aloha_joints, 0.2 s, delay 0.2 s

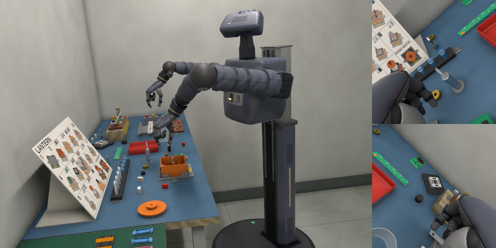R joints 93 118 -81 129 82 -65 23, 340 -490 191, 0 0 -100, 98 -17 0, 20, tips 15 23 124, 15 72 125, 6 44 74, -10 40 66, -21 39 59. L joints 104 4 -110 111 58 -71 98, 446 -92 101, 1 4 -100, -95 30 0, 19, tips 15 -23 124, 15 -71 126, 6 -44 74, -10 -40 66, -22 -39 59. Torso joints 637. Base. Camera 904 1241 555, -38 -89 -26, -91 41 -9
[1.816, 0.077, -1.917, 1.934, 1.008, -1.244, 1.719, 0.20, 0.015, -0.023, 0.124, 0.015, -0.071, 0.126, 0.006, -0.044, 0.074, -0.010, -0.040, 0.066, -0.022, -0.039, 0.059, 1.618, 2.065, -1.419, 2.247, 1.439, -1.133, 0.398, 0.21, 0.015, 0.023, 0.124, 0.015, 0.072, 0.125, 0.006, 0.044, 0.074, -0.010, 0.040, 0.066, -0.021, 0.039, 0.059, 0.637, 0.000, 0.000, 0.000]

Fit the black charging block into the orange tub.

[1.814, 0.099, -1.928, 1.905, 1.023, -0.907, 1.272, 0.19, 0.015, -0.023, 0.124, 0.015, -0.070, 0.126, 0.006, -0.044, 0.074, -0.010, -0.040, 0.065, -0.021, -0.040, 0.060, 1.618, 2.065, -1.420, 2.248, 1.439, -1.132, 0.398, 0.20, 0.015, 0.023, 0.124, 0.015, 0.071, 0.125, 0.006, 0.044, 0.074, -0.010, 0.041, 0.066, -0.022, 0.039, 0.059, 0.637, 0.000, 0.000, 0.000]
